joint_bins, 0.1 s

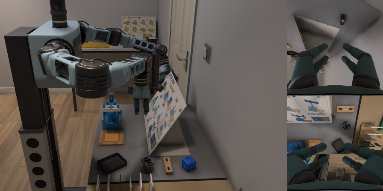R joints 99 61 -103 126 -90 83 -25, 385 -200 1041, 0 0 -100, 1 -100 0, 33, tips 19 -25 109, 19 25 109, -19 25 110, -19 -25 109. L joints 68 51 -82 63 -63 61 17, 588 275 952, 18 -55 -81, 95 32 0, 35, tips 19 26 131, 19 -25 131, -19 -26 131, -19 26 131. Torso joints 793. Base. Camera 320 -1142 1572, 7 90 -43, 100 -7 2

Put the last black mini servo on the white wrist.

128 128 128 128 128 128 128 76 128 128 128 128 128 128 128 128 128 128 128 128 126 127 128 126 128 127 126 81 128 128 128 128 128 128 128 128 128 128 128 128 128 128 128 128
